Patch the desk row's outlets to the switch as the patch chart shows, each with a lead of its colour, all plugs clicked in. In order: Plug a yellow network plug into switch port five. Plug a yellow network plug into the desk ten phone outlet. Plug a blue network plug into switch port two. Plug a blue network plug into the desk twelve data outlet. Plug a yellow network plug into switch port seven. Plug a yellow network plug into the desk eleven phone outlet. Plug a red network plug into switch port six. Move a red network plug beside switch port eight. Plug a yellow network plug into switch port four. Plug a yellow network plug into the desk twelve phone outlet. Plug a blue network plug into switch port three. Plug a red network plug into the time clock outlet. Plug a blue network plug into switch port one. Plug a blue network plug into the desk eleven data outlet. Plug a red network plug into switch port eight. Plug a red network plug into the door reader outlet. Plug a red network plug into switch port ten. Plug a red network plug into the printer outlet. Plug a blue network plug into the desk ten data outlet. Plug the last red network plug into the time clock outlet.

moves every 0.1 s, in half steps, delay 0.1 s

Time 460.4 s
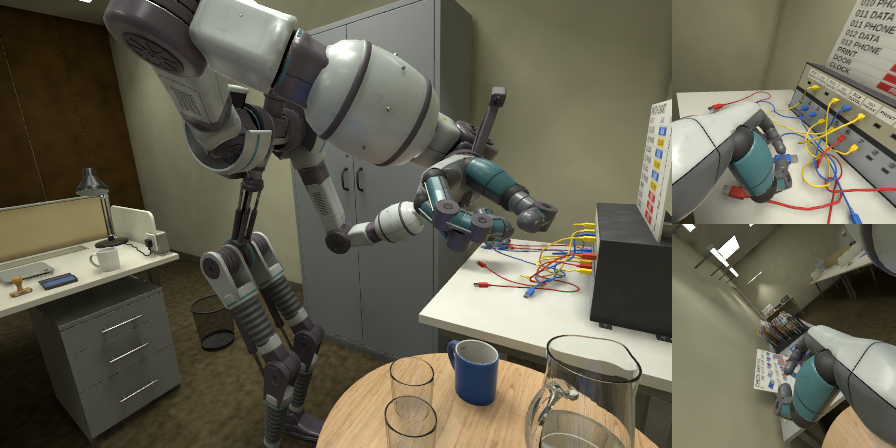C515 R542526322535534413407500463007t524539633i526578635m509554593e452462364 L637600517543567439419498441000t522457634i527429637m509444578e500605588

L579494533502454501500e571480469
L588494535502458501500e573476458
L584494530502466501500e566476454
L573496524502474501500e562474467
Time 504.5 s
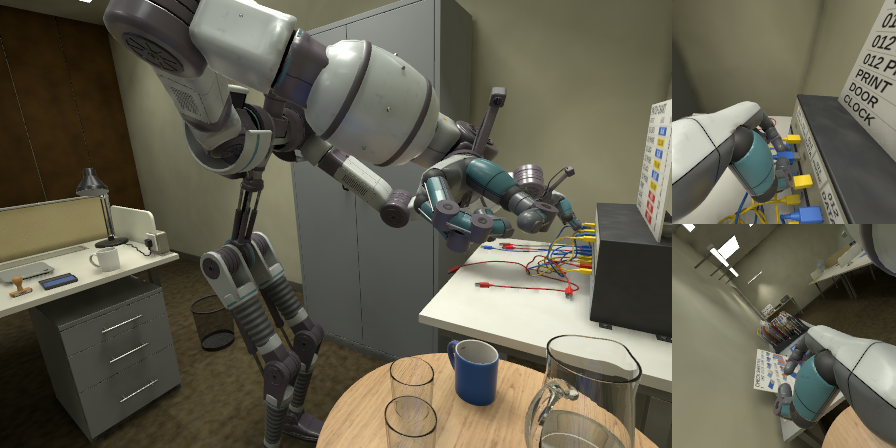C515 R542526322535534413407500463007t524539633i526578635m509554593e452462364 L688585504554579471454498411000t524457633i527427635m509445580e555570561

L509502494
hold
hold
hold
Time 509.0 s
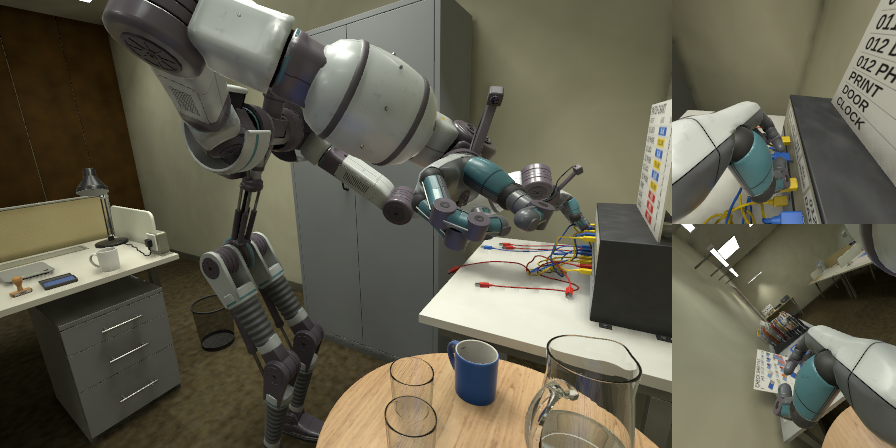C515 R541526322535534413407500463007t524539633i526578635m509554593e452462364 L692584501555577469455496411000t520456632i527427635m509445580e557566556

L513512485
hold
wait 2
L508510489
L507508490t505486494i503515492m500500499
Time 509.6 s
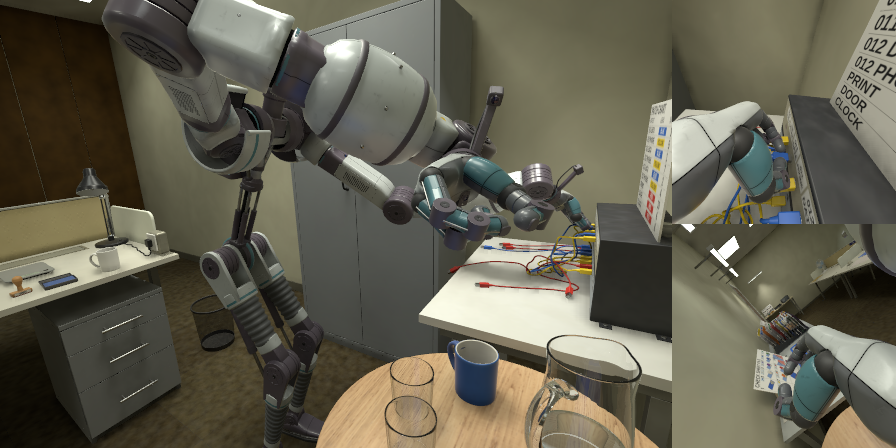C515 R541526322535534413407500463007t524539633i526578635m509554593e452462364 L693584501555577468455495411000t520456632i527427636m509445580e557566556

L504506491t502495498i501506498
Lt500501500i499500500m500500501
Li499499500m500500501
Lt500502500
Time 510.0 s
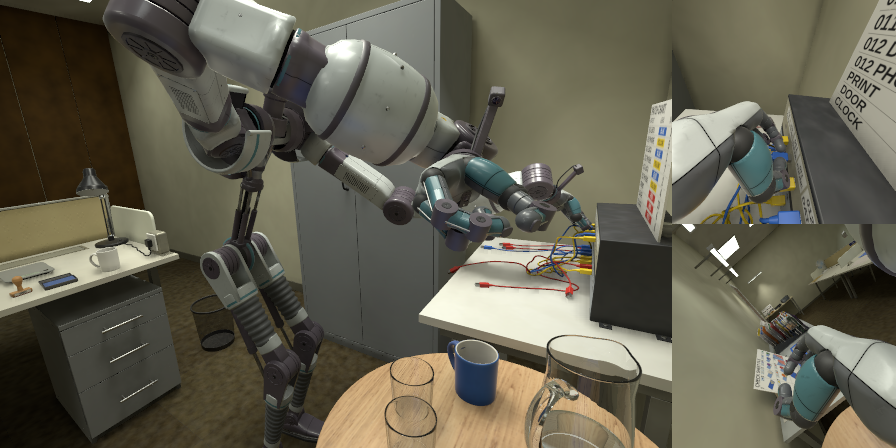C515 R542526322535534413407500463007t524539633i526578635m509554593e451462364 L693584500555577468455495411000t520456632i527426636m509445580e557566555

L502508497t500502500i500498500
Lt499503501
Lt499504501i499497500
hold
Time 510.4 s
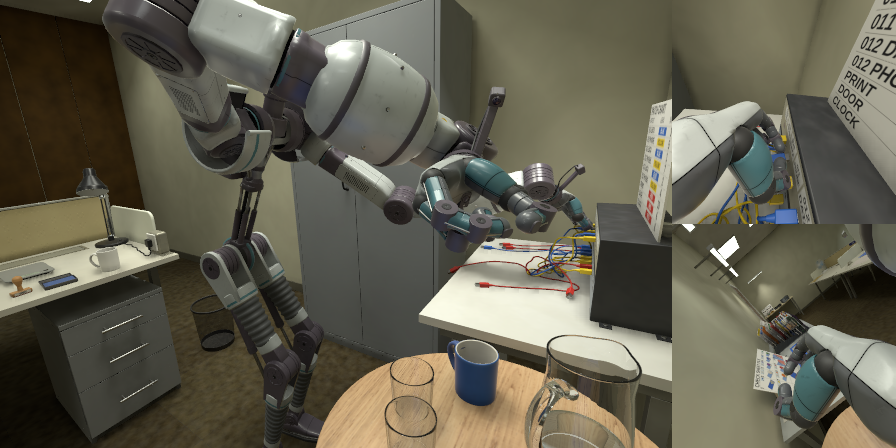C515 R542526322535534413407500463007t524539633i526578635m509554593e452462364 L693584500554577468455495411001t521457631i527426635m509445580e557566555

Lt499504501
Li500497501
hold
hold
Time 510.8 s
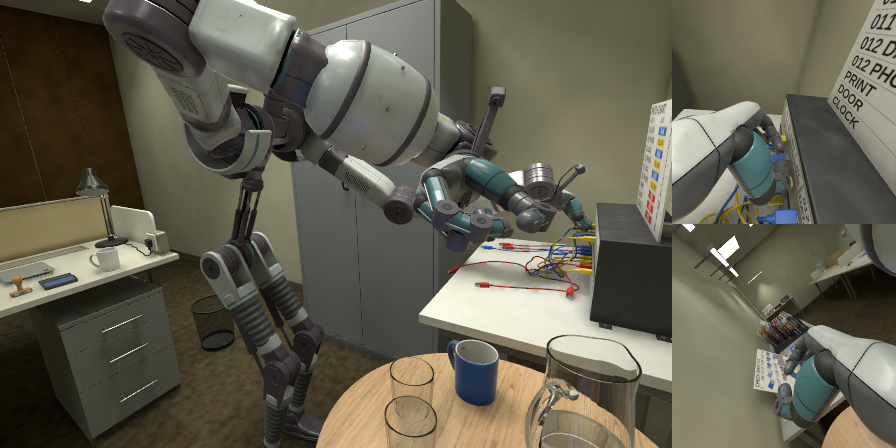C515 R542526322535534413407500463007t524539633i526578635m509554593e452462364 L693584500554577468454495411005t521459632i527423635m509445580e558566555

hold
L496506502499500502500t498502501
L491502506497500500500i499499501
L485502511496500499500e491516520
L480504515496500499500e487520525
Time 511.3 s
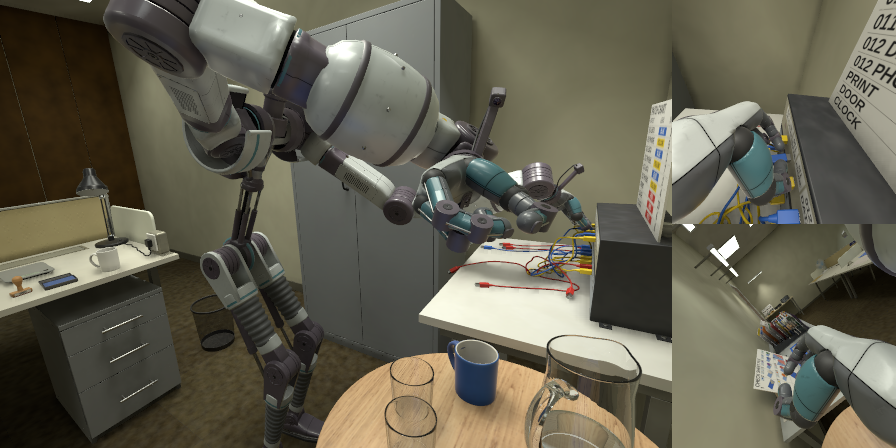C515 R542527322535534413407500463007t524539633i526578635m509554593e452462364 L692584501554577467455494411007t520460632i527422636m509445580e556568558

L479506517496500499500t499500500i500501500e484522523
L481504513496500499500t500499500e486520520
L488502506t503499500i500501499m500501506
L496502502t504499500m500500507
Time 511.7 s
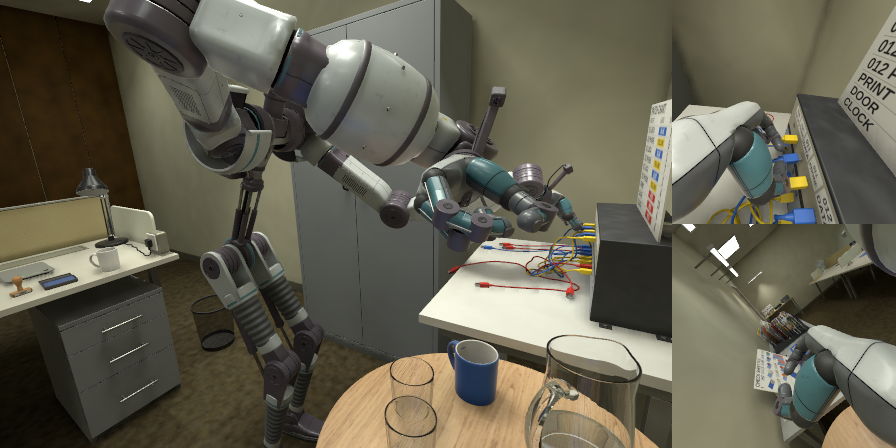C515 R542526322535534413407500463007t524539633i526578635m509554593e452462364 L688585504555576464455491411006t519460633i526423636m509445580e554572562

Lt504500501m500500508
Lm500500507
hold
Lt501500500
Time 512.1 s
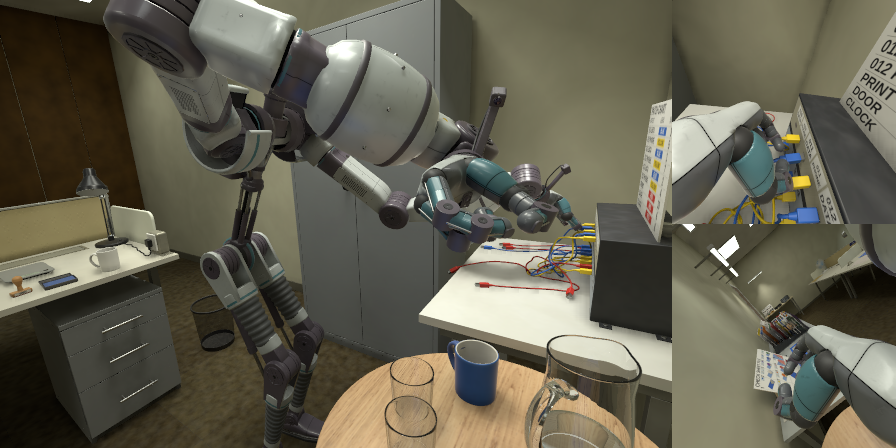C515 R542526322535534413407500463007t524539633i526578635m509554593e452462364 L688585504555576464455491411005t523460633i526423635m509446590e554572562

Lm500500502
L500504500497500500500
L497506500t500496500i500503500
L497508500t500495500i500505500
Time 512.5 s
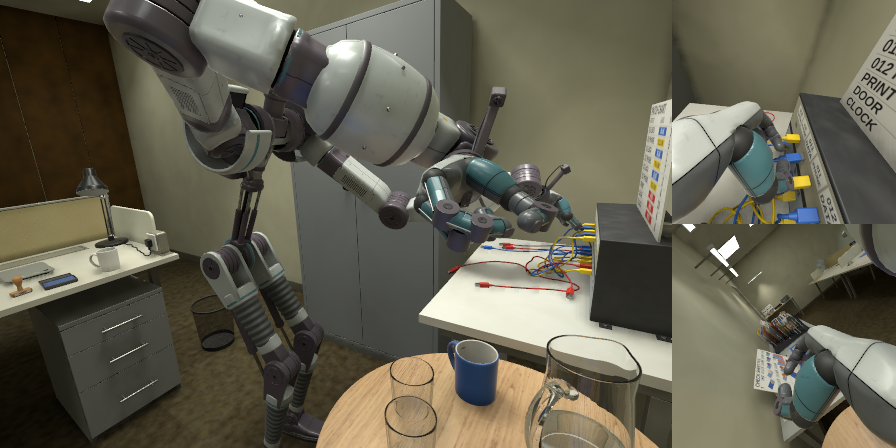C515 R542526322535534413407500463007t524539633i526578635m509554593e452462364 L687585504554576463455490411004t524459633i526424635m509446593e553572562

L499508502498502499500i501505500
Lt500501500i500505500
L503502500500500500500i500505500
L509498494i500505500
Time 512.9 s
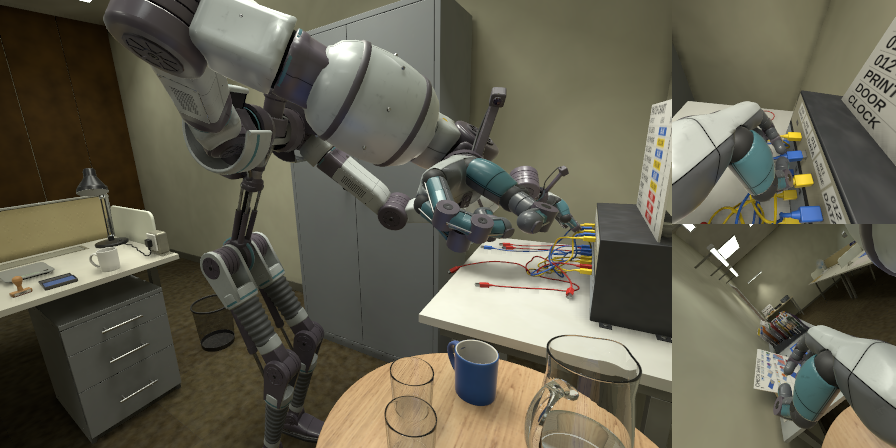C515 R542526322535534413407500463007t524539633i526578635m509554593e452462364 L687586504554575463454490412000t524458634i527430636m509446593e553573562

L511500491t500499500i500501500
L511500491t501491496i501506496m500500498
L513500492t504483492i503513492m500501496
L516502491t505478489i504518488
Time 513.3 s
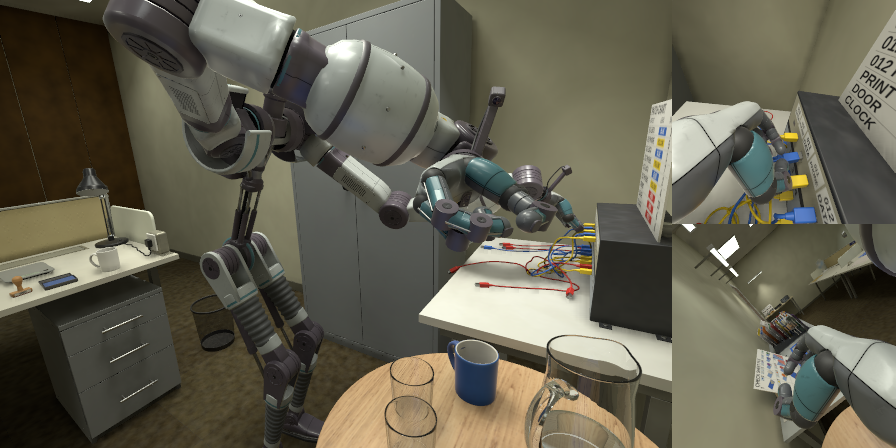C515 R542526322535534413407500463007t524539633i526578635m509554593e452462364 L689586503554575463454490412000t522458633i528430636m509446591e554571561

L516502491m500500496
L516502491i503519488m500500496
L514504490m500500496
Lm500500496
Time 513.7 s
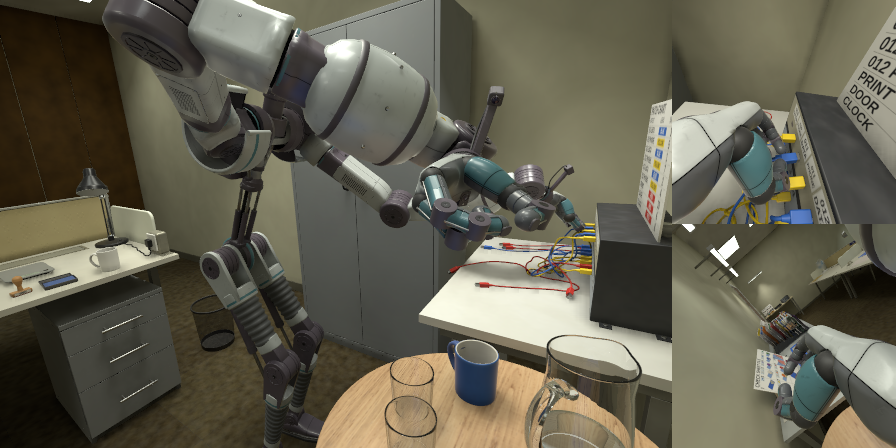C515 R542526322535534413407500463007t524539633i526578635m509554593e452462364 L690585503555575463454490412000t519458633i527429636m509446586e555570560

hold
Lm500500496
hold
L506506495m500499497
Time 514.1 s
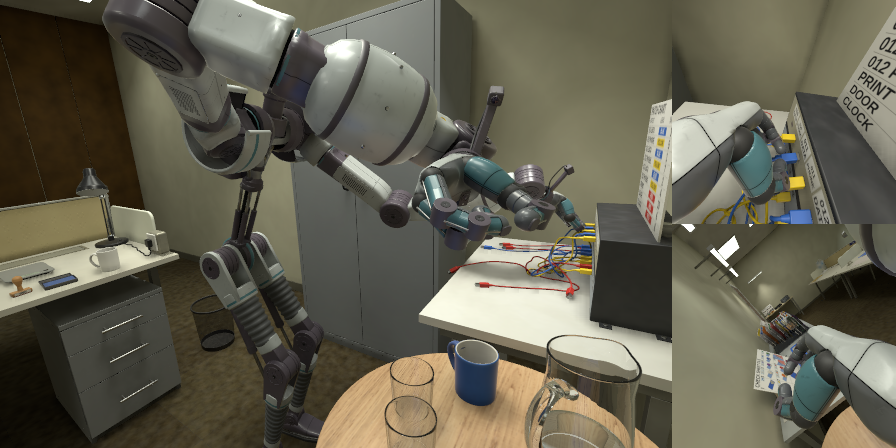C515 R542526322535534413407500463007t524539633i526578635m509554593e452462364 L690585503555575463454490412000t519458633i527429636m509446581e555570560

L499506502
L494506505t504489495i502511494
L494506505t499500500i500500499m500501501
L495504504t498500499i500499500
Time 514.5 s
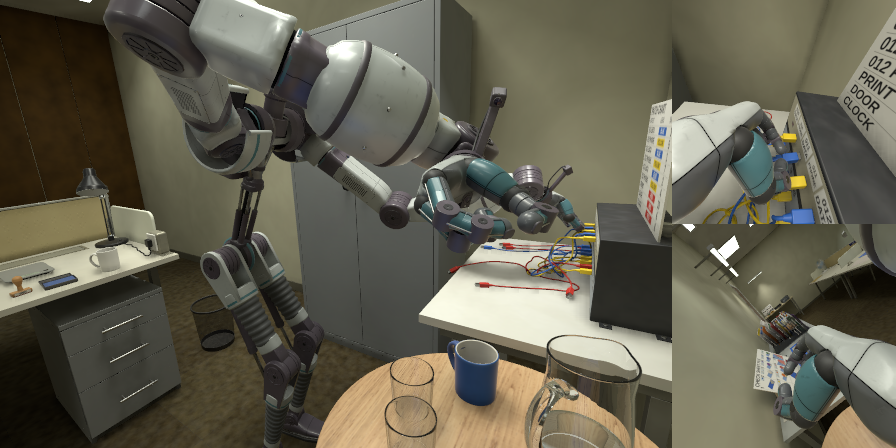C515 R542527322535534413407500463007t524539633i526578635m509554593e452462364 L689586503555575463454490412000t521458633i527430636m509445580e554571561

Lt498501499
Lt499502500i500498501
Li500498500
Lt501504500i499495499m500500504
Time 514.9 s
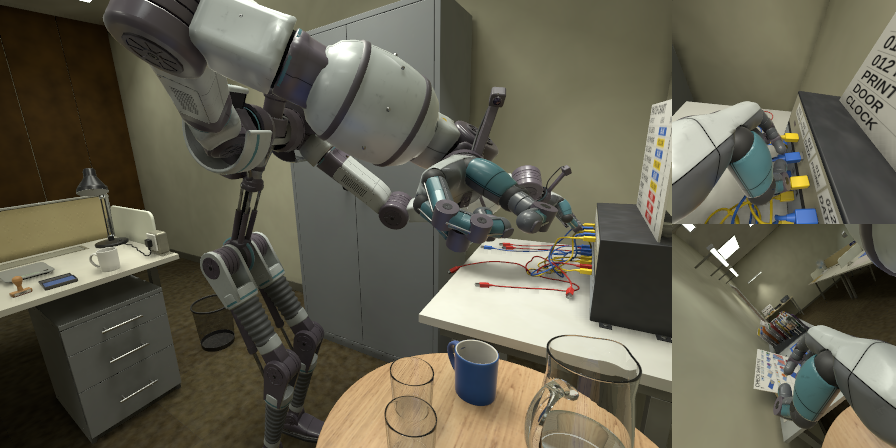C515 R542526322535534413407500463007t524539633i526578635m509554593e452462364 L689586504554575463454490412002t520459633i527428636m509446581e553572561

Li499494499
hold
Lt501502501i499496501
L503500500t501502501
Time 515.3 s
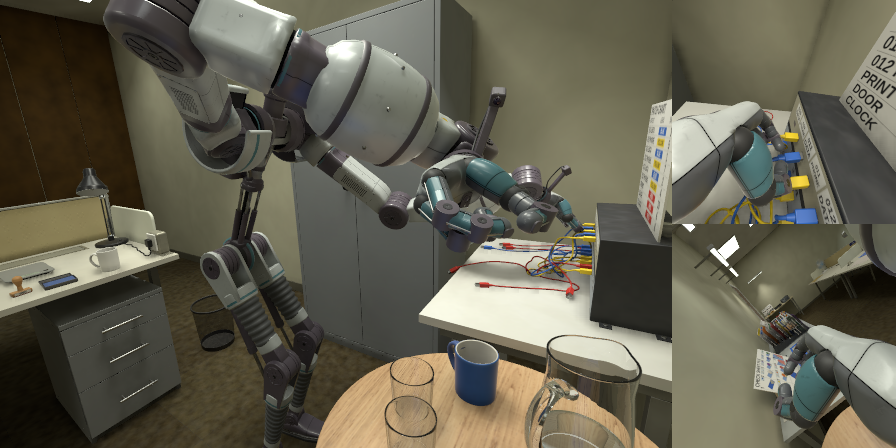C515 R542526322535534413407500463007t524539633i526578635m509554593e452462364 L689586504554575463454490412007t521462632i526424635m509446585e553572561

hold
L503502500
hold
Lt500500501
Lt499500501
hold
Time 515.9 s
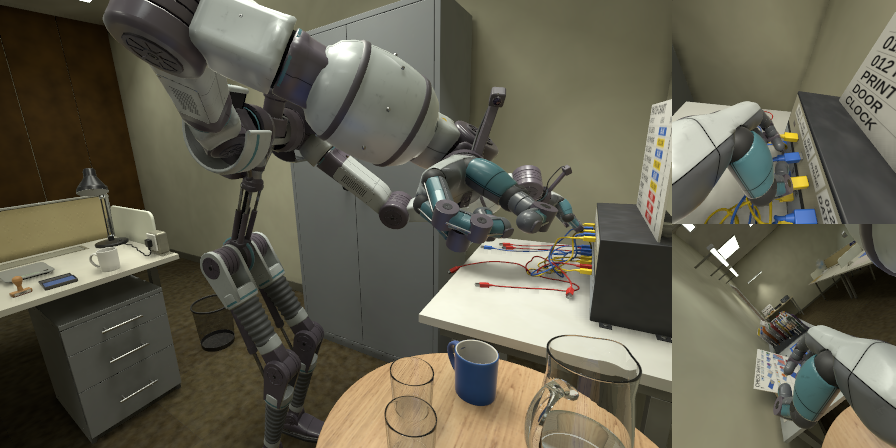C515 R542526322535534413407500463007t524539633i526578635m509554593e452462364 L689586504554575463454490412008t521463633i526423635m509446585e554571561

L499502502499502502500
L495502504495506504500t503499500i500499500m500500507
L495502504495506504500t503495500i500504500m500499508
L495500504495506504500t503494500i501505500
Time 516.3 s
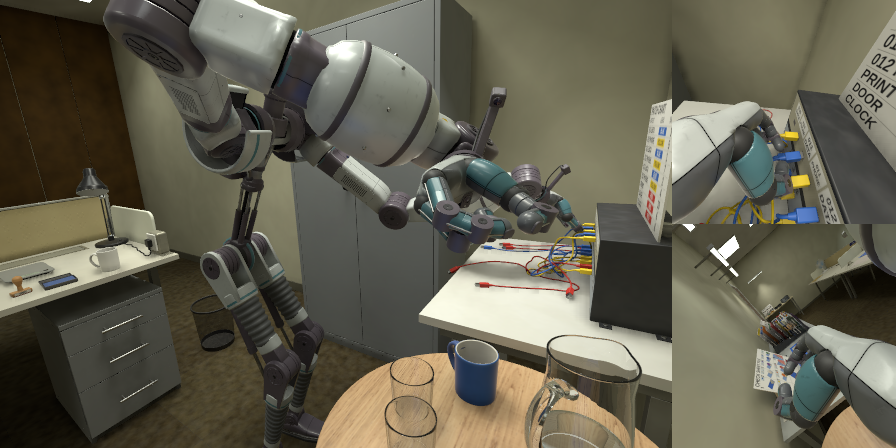C515 R542526322535534413407500463007t524539633i526578635m509554593e452462364 L688586504552575459452487413006t523461634i526424635m509446590e553572562

Li501505500
L499500502499502502500t500497500i500505500
L504500498t500502500i500505500
L509500494i501505500
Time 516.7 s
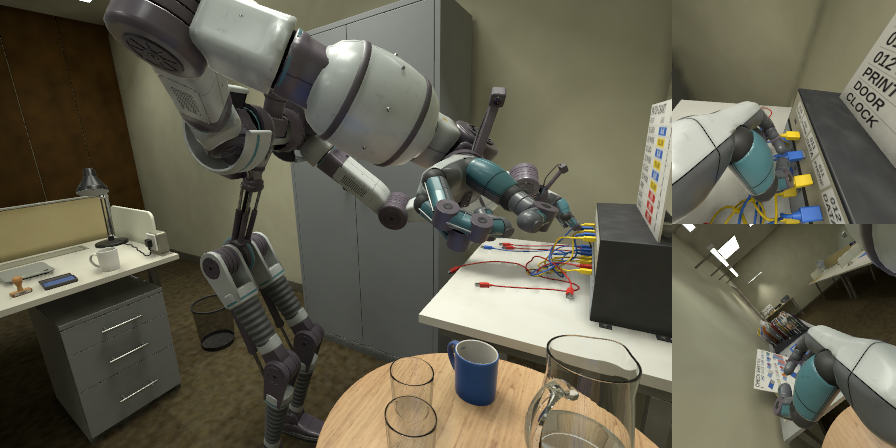C515 R542526322535534413407500463007t524539633i526578635m509554593e452462364 L688586504550575457450485415000t524458634i527430636m509445592e553572563

L510500492t500499499i500501499
L510500492t501490495i501508495m500501498
L511500491t503482492i503514491m500501496
L514500490t504478489i504519488
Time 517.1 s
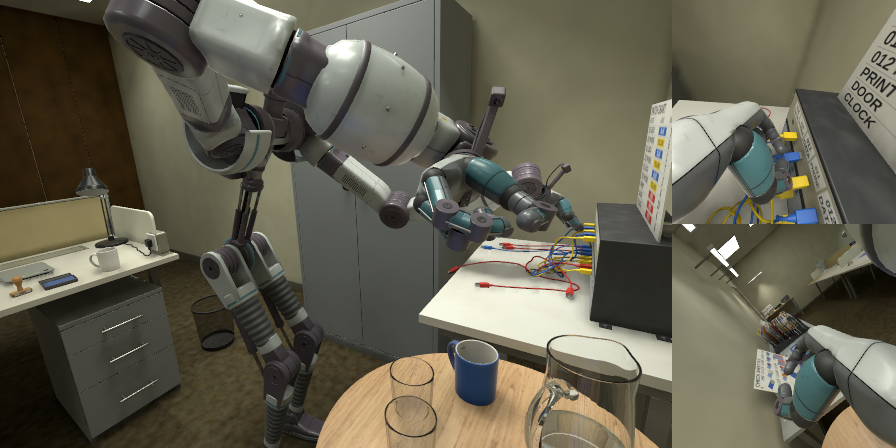C515 R542526322535534413407500463007t524539633i526578635m509554593e452462364 L689586503550576457450485415000t522459633i527430636m509446590e554571562

L516500491m500500496
L515500489m500500496
Lm500500496
Lm500500496
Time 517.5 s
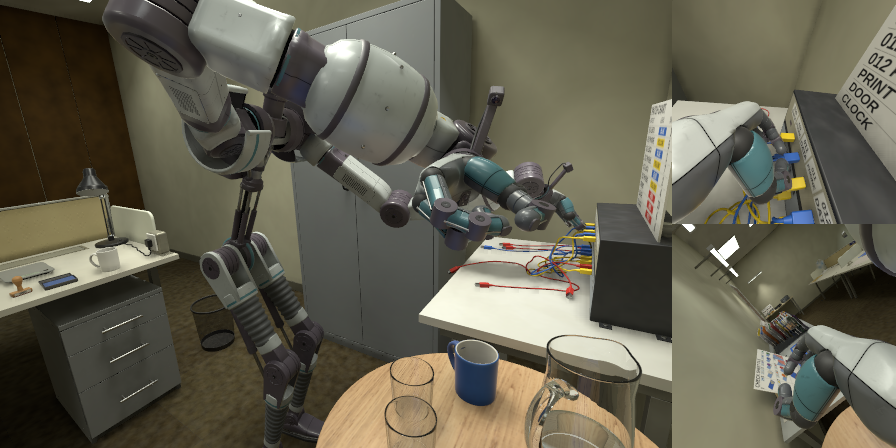C515 R542526322535534413407500463007t524539633i526578635m509554593e452462364 L690585503550575458451485414000t522458633i527430636m509446585e555570561

L510504492
Lm500500496
hold
L502504497
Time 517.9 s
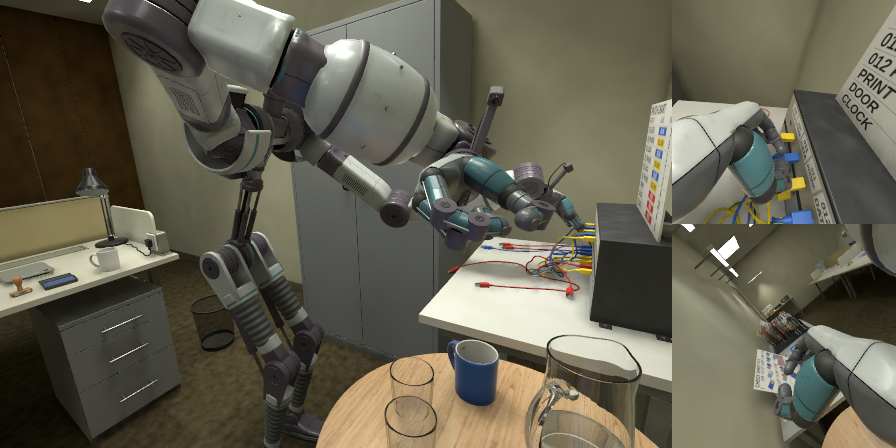C515 R542526322535534413407500463007t524539633i526578635m509554593e452462364 L690585503550575458451485414000t522458633i527430636m509446581e555570561

L495504504t504481490i503517489m500499498e497504515
L491504506t502491496i502508495m500499500
L492502504t499501500i499500500m500500501
L495500504i498499500
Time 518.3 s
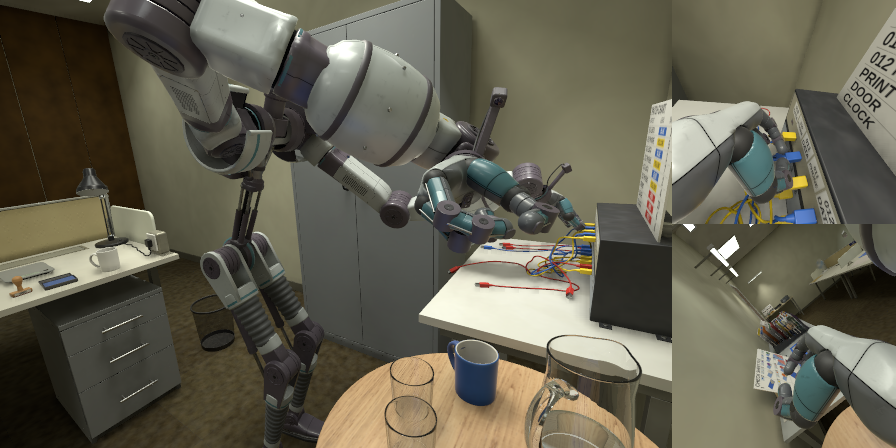C515 R542527322535534413407500463007t524539633i526578635m509554593e452462364 L689586503550575458450485415000t523458634i528430636m509445580e554571563

Lt498502499i499498500
Lt499503500i499496500m500501502
Lt501503500i499494500m500501507
Lt502501500m500500508
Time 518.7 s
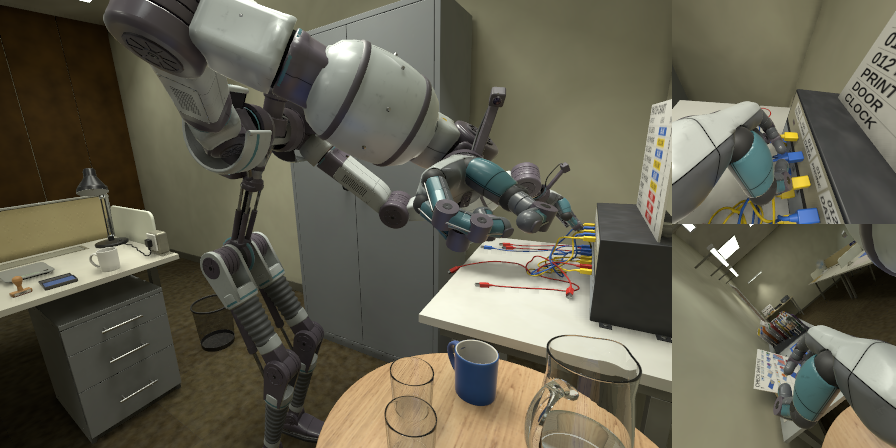C515 R542526322535534413407500463007t524539633i526578635m509554593e452462364 L689586504550575457450485415003t522460633i527427636m509447583e554571563

Lt502499500i499496500m500499508
Li499497500
Li499497500
L489490509m500500502
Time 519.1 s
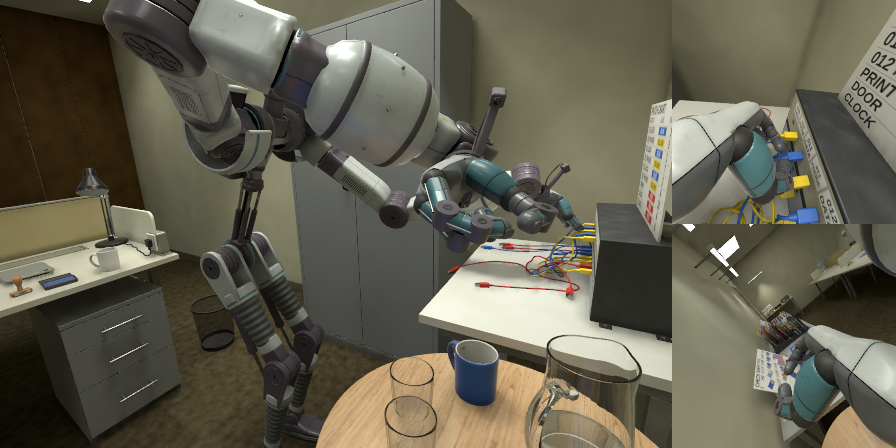C515 R542526322535534413407500463007t524539633i526578635m509554593e452462364 L689586504550575457450485415004t524460633i527425635m509446591e554571563

L472476519
L446466528500498500500
L423460527i500501500
L406468515501496498500e460540533
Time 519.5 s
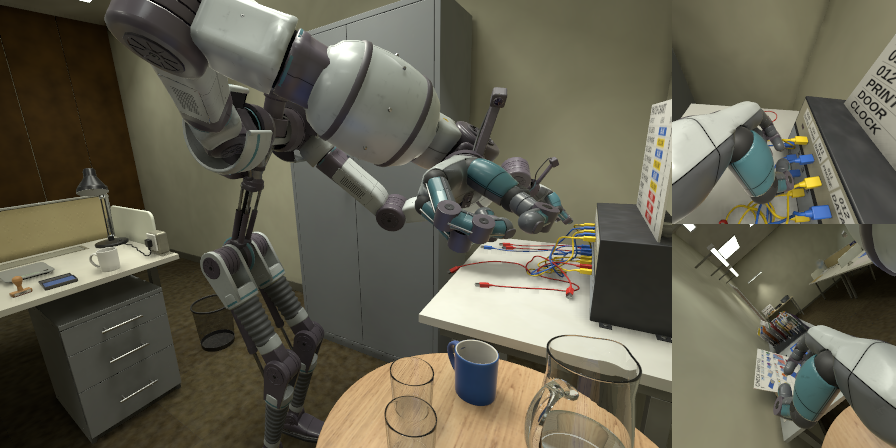C515 R542526322535534413407500463007t524539633i526578635m509554593e452462364 L678579509551575458451485414005t524460633i526423635m509446593e549577569

L401482499502492497500t500502500i500499500e455540522
L399498481503490495500t500505500i499496500e452542503
L401510467503488495500t500508500i499492500e449540489
L410524454503484495500t500508500i499493500e452536471
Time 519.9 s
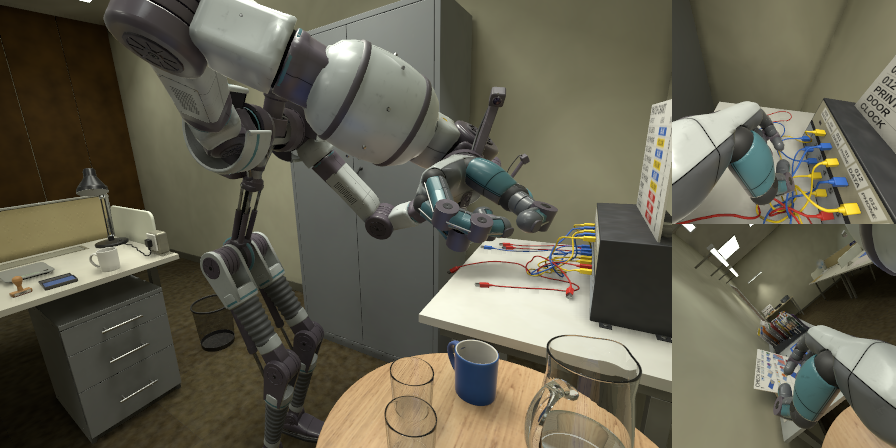C515 R542527322535534413407500463007t524539633i526578635m509554593e452462364 L656577507557574463457488411011t524464633i526419635m509446593e538587571

L418534443505480493500e457530457
L432546433507478493500e461522444
L447554426507476493500e466514430
L462560422506474492500e476502420
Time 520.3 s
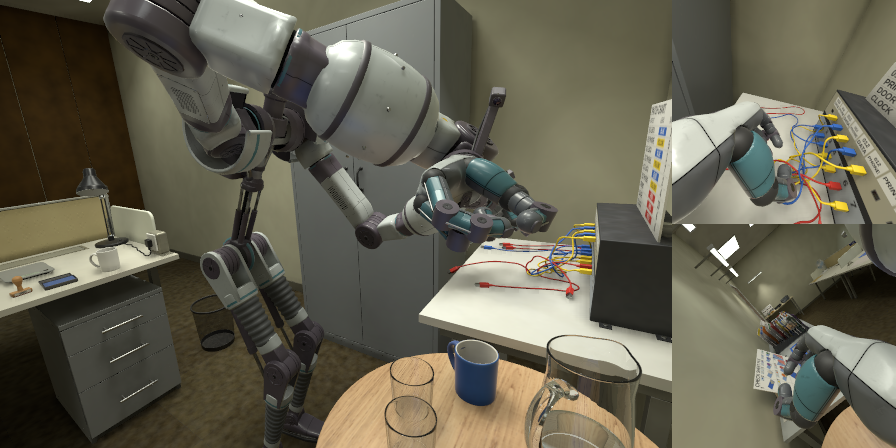C515 R542526322535534413407500463007t524539633i526578635m509554593e452461364 L642586494566571476471494404019t524469633i525415635m509446593e529592560

L477568421506472495500e484492411
L498568423505472496500e497478400
L513572426505472496500e514462403
L531570431504478498500e546442427
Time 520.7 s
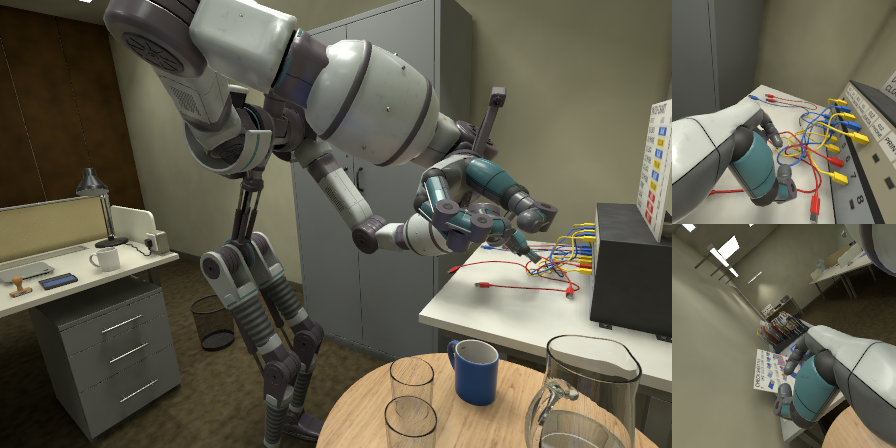C515 R542526322535534413407500463007t524539633i526578635m509554593e452462364 L640601478572569494492499400019t524469633i525415635m509446593e528587540

L548564438501488498500e568428448
L556554454e566428461
L555544467e556434466
L545530478498502503500e544444472
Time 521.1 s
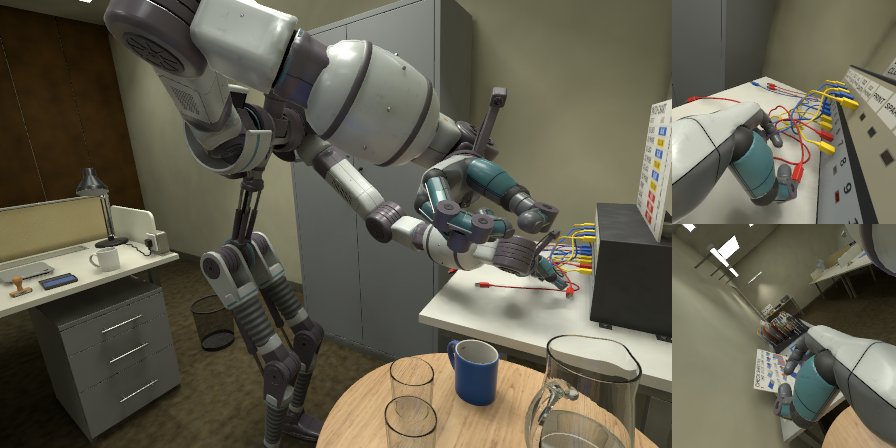C515 R542526322535534413407500463007t524539633i526578635m509554593e452461364 L651614468574567499498501400019t524469633i525415635m509446593e542571529

L533520484e532456478
L519512491e518474488
Le508492499
hold
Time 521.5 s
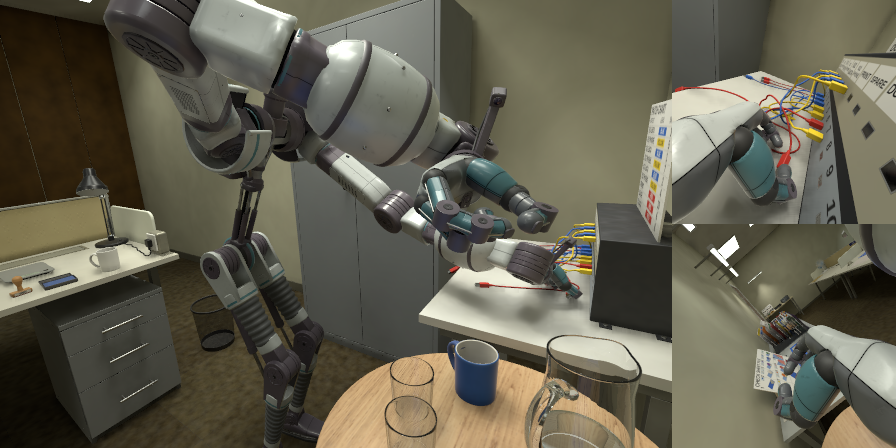C515 R542526322535534413407500463007t524539633i526578635m509554593e452461364 L656617466573568499498500400019t524469633i525415635m509446593e546565525

hold
L509506497
L516514494e510478482
L513516495499500502500e512478486
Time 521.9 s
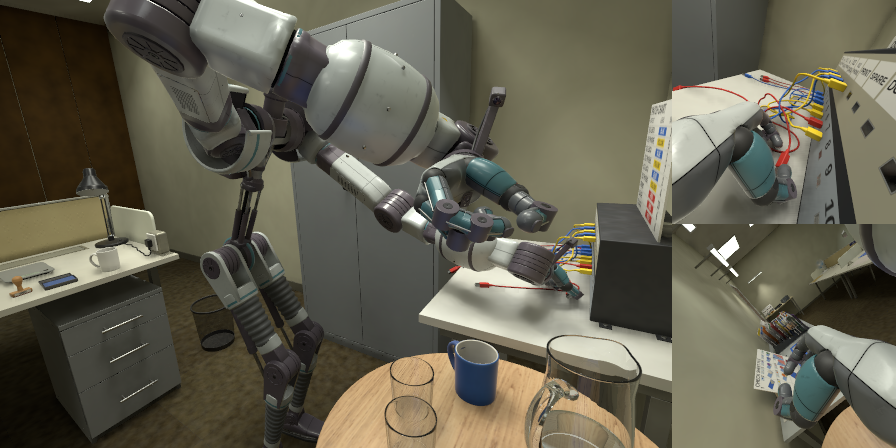C515 R542526322535534413407500463007t524539633i526578635m509554593e452462364 L658618465573568498497500400019t524469633i525415635m509446593e547562523

L507516497e507488493
Le501496498
hold
Lm499500500
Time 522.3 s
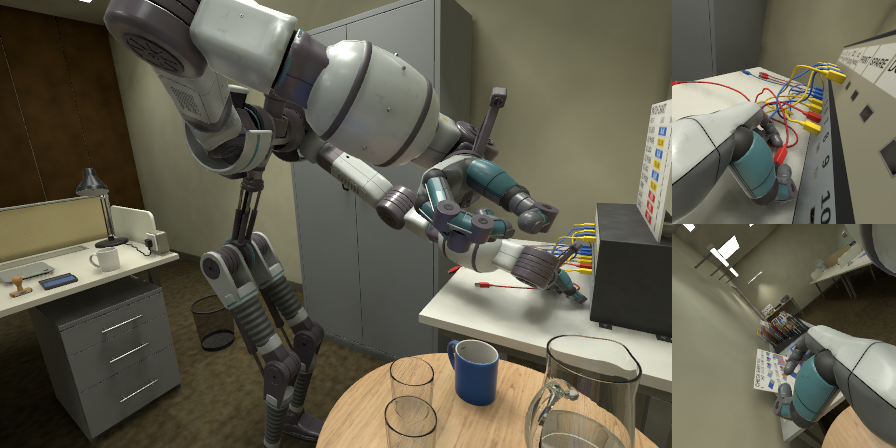C515 R542526322535534413407500463007t524539633i526578635m509554593e452462364 L659620465573569498497500400019t524469633i525415635m509446593e548561522

Lt500498500i500502500
L500502500t500495500i500505500
hold
Lt500501500i500501500
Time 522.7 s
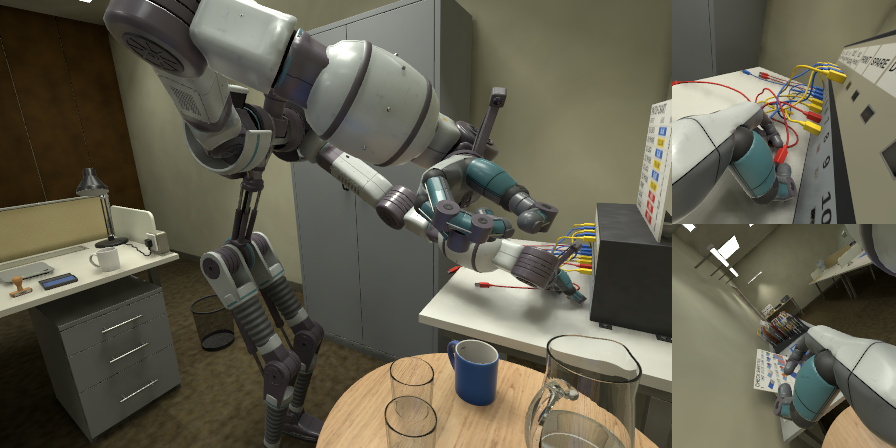C515 R542526322535534413407500463007t524539633i526578635m509554593e452462364 L659620465573569498498500400015t524466633i525417636m508446593e548561522

Lt500494498i501507497m501500498
Lt502486494i503514493m501501496
Lt502480492i504519491
Lt502484494i503515494m500500496
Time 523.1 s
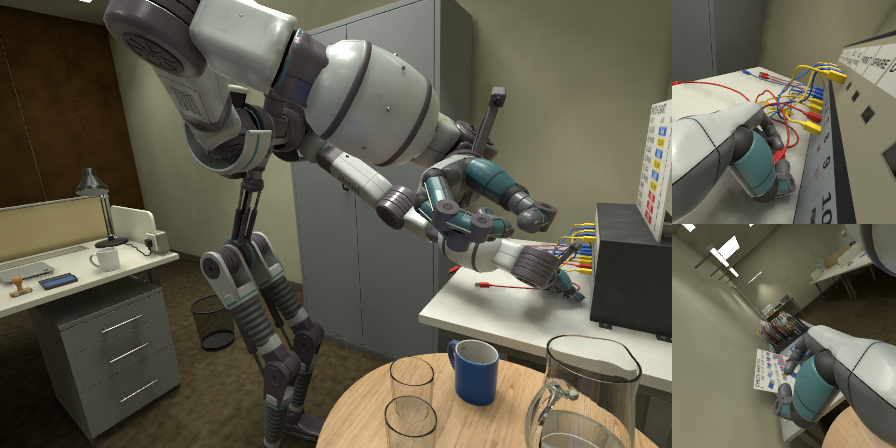C515 R542526322535534413407500463007t524539633i526578635m509554593e452462364 L659620465573569498497500400001t526458630i528427631m509446589e548561522

Lt501487496m500500496
Lt500488495i501512495m500500496
Lt500487495i502514494m500500496
L500500500t501486494i503516493m500500496
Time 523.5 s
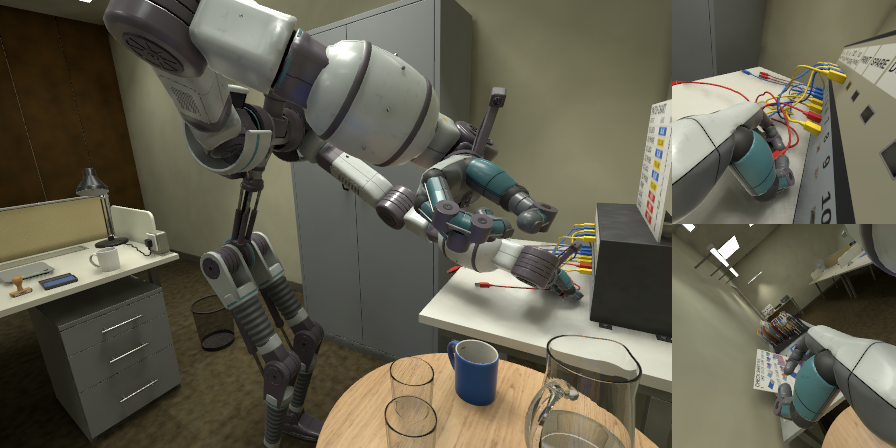C515 R542526322535534413407500463007t524539633i526578635m509554593e452462364 L659620465573569498498499400000t526455630i527427633m509446584e548561522

L492496501t501485494i503516493m500500496
L480492501501502498500e502516528
L467494502t501484493i500516492m500499498e499528540
L454494502500504500500e492536543
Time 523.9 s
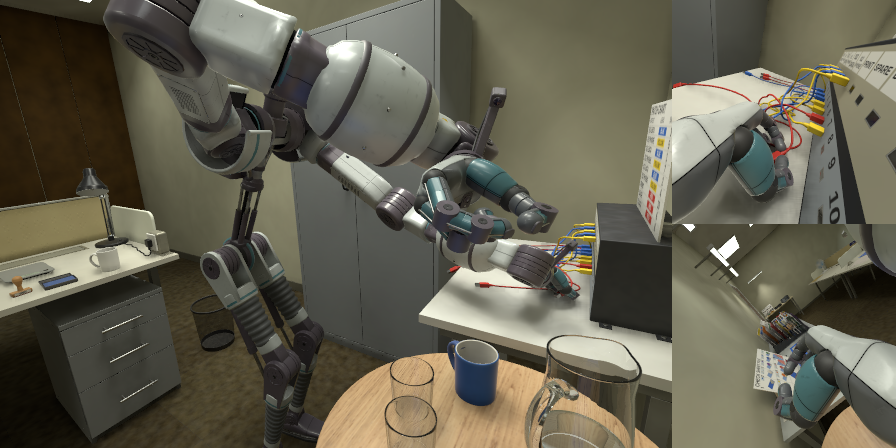C515 R542526322535534413407500463007t524539633i526578635m509554593e452462364 L654619465573568497497500400000t524455631i529428634m509446580e548564527

L444498503t502483492i501517491m500498499e485540543
L443496502500504500500e483536539
L443504502500504500500e482536533
L446506501e482532529
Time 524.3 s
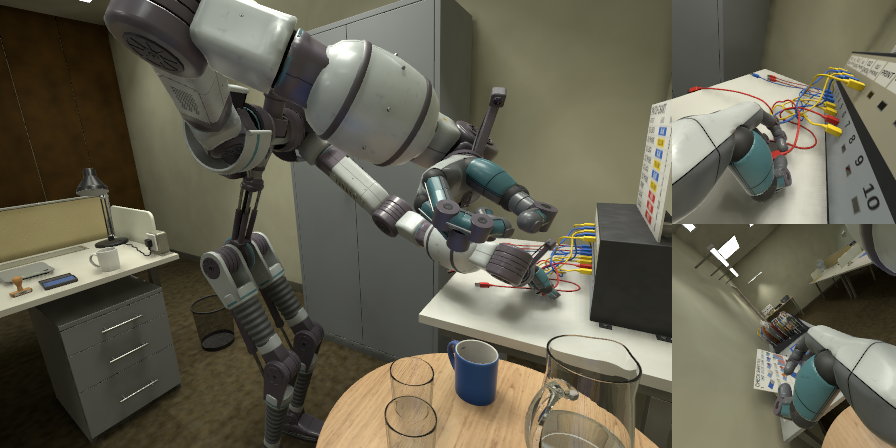C515 R542526322535534413407500463007t524539633i526578635m509554593e452461364 L642618466572569495494499400000t522454631i533430634m509444579e544573537

L451510500501502498500
L461512500
L478508500500502500500
Lt505484493i498517491
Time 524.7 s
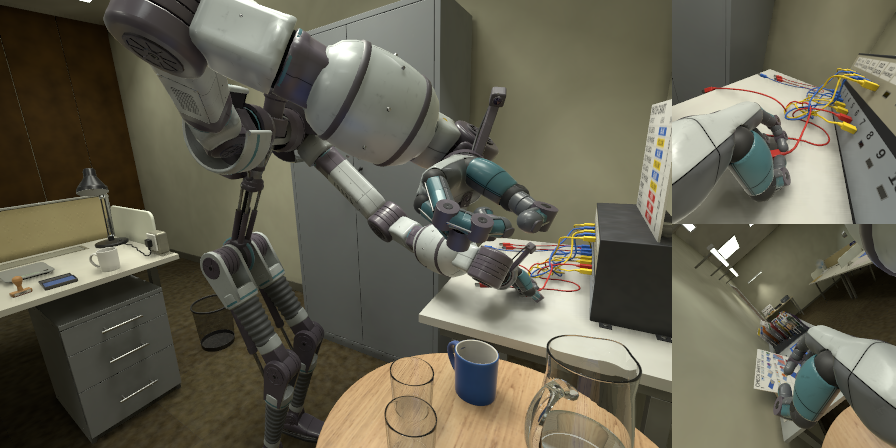C515 R542526322535534413407500463007t524539633i526578635m509554593e452462364 L634620466573568494492499400000t522453631i533430634m509444579e541578541

hold
L500504500
Lt504484492i504519489
hold
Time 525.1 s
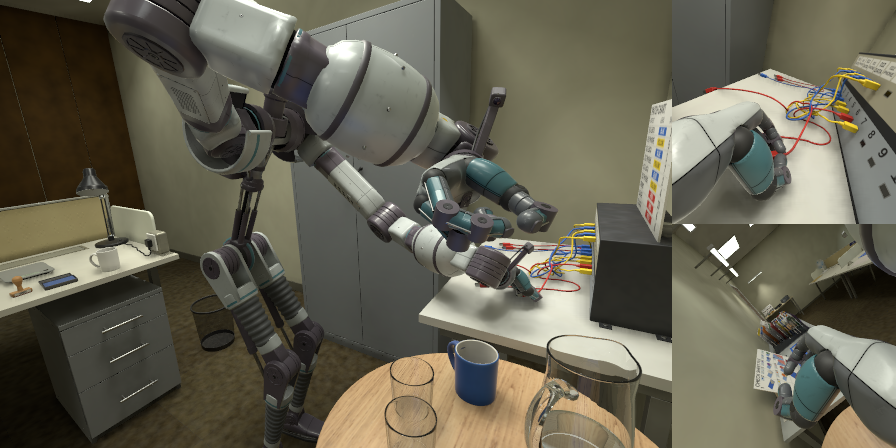C515 R542526322535534413407500463007t524539633i526578635m509554593e452462364 L634620466572569494492499400000t523452631i527430636m509444579e541578541

L500502500
L501500498t503485493i504518489
L501500498t502493497i502510493m500502503
Lt501505501i500498498m500504507
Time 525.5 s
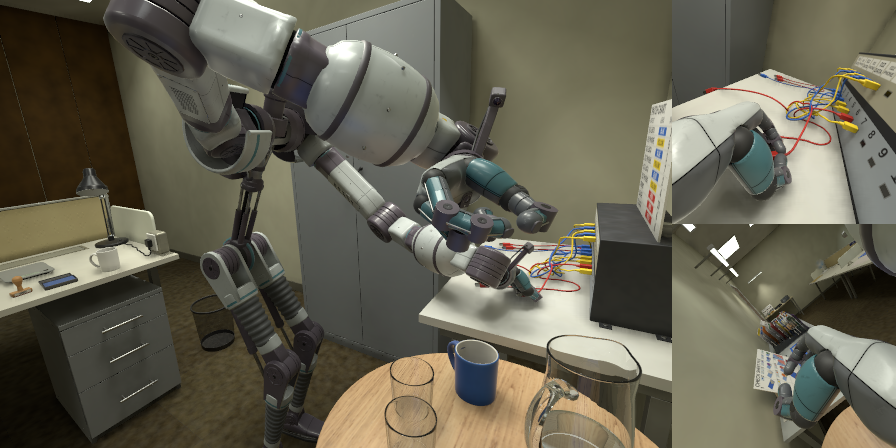C515 R542526322535534413407500463007t524539633i526578635m509554593e452462364 L634620466572569494492499400000t524452631i527430636m509444579e541578541

Lt501511503i499491499m500501512
Lt500512503i498490500m500499511
Li499491501m499498509
Lt500503500i500496500m499499506
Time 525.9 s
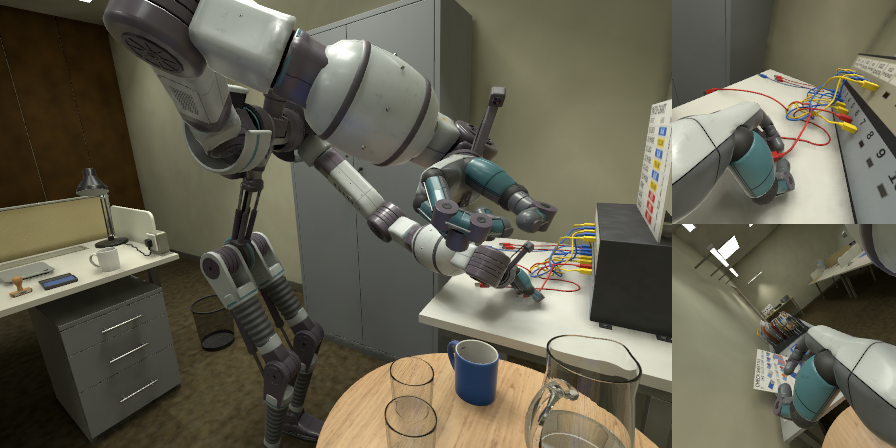C515 R542526322535534413407500463007t524539633i526578635m509554593e452462364 L633619465572569494492499400010t524464634i526419635m509446590e541578541

Li500501500m499499507
L503502502i500502500m500498506
L505484503t500499500m500498506
L505470506501504498500t500498500i500502500m500499501
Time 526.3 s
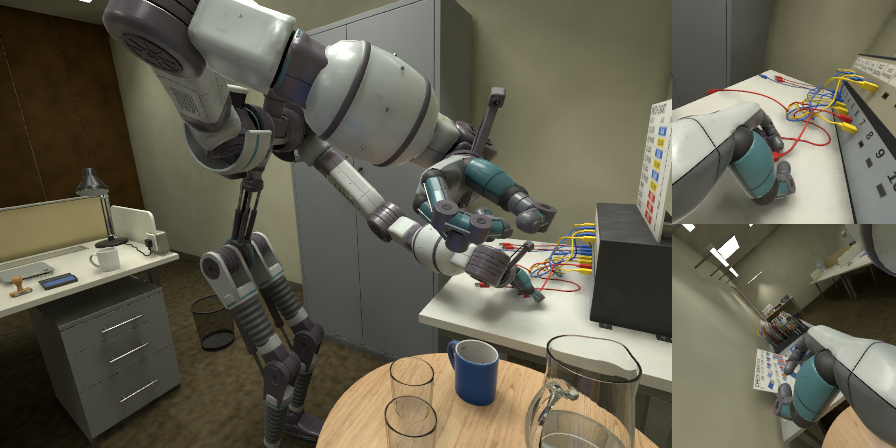C515 R542527322535534413407500463007t524539633i526578635m509554593e452462364 L633618466572569494492499400011t524464633i526420635m508445596e542578541

L504466508501520498500t500498499i500502499m500501497
L501474513500534500500t500496498i501504498m500501496e518508583
L501476516498546499500t499500500i500500501m500500498e520508607
L501476516498552499500t500501501i500498501e518504617
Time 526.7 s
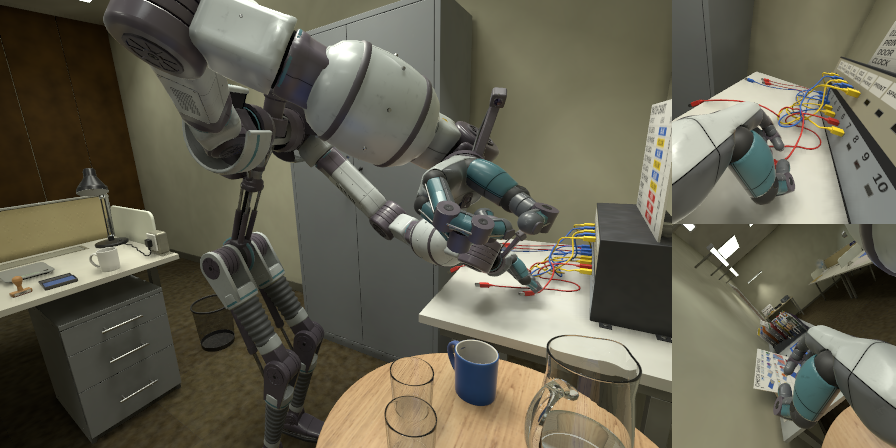C515 R542526322535534413407500463007t524539633i526578635m509554593e452462364 L634611467569569478470500405006t524461632i527423634m508446593e545579557

L500482514500554500500i500498501e517498619
L499482512500556500500e518488617
L499486509500556500500e516480614
L499490509500556500500e515474608
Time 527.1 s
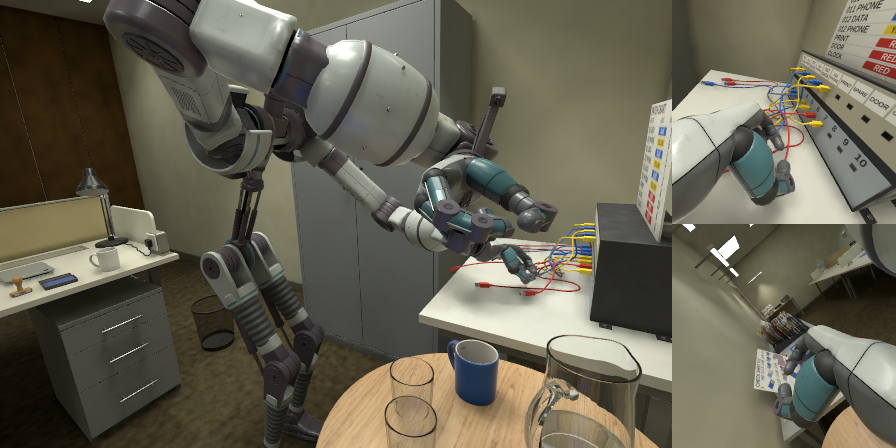C515 R542526322535534413407500463007t524539633i526578635m509554593e452462364 L633607468555569453435500424009t524462633i527421635m508445593e549577581

L500494507499556502500e516468604
L501498506499556502500
L504496505499556502500
L502498504499556502500e522448581
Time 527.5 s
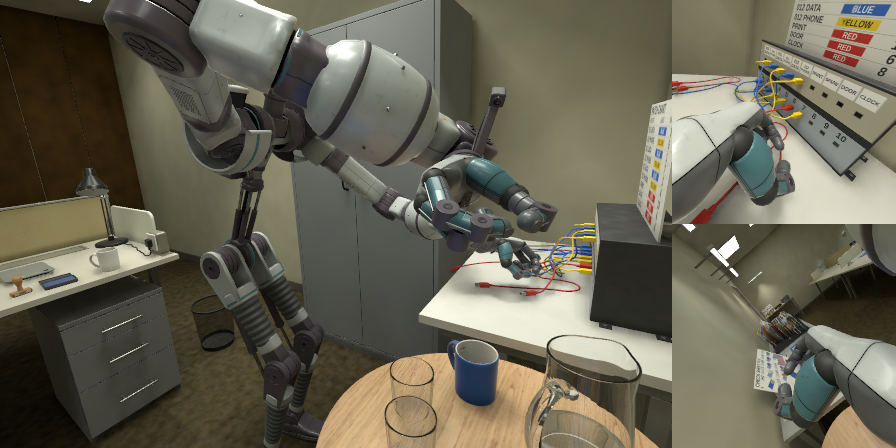C515 R542526322535534413407500463007t524539633i526578635m509554593e452462364 L632607469531570436410500456009t524462633i527421635m508445593e553569600

L504500505498556499500
L505500503498556499500
L506502502499556502500e540422545
L510500500499554502500
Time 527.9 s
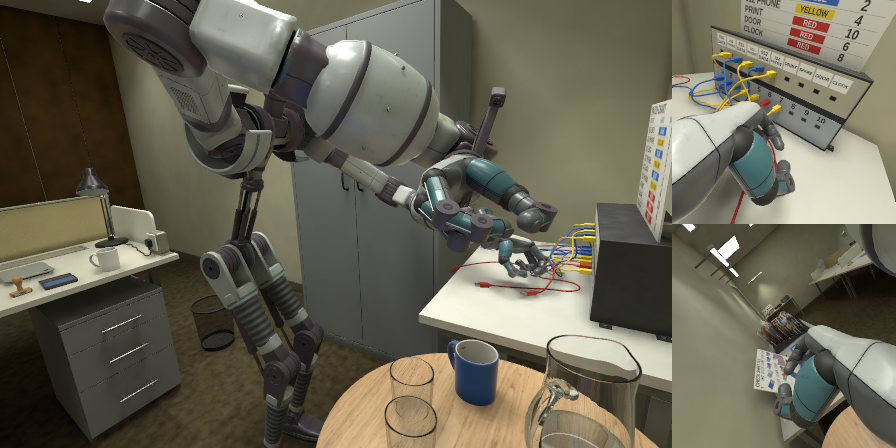C515 R542526322535534413407500463007t524539633i526578635m509554593e452462364 L631607468503570429400501496009t524462633i527421635m508445593e559556612

L512500501499548502500
L507502500499542502500
L509500501499534502500e547412492
L507500500499524502500e536430486
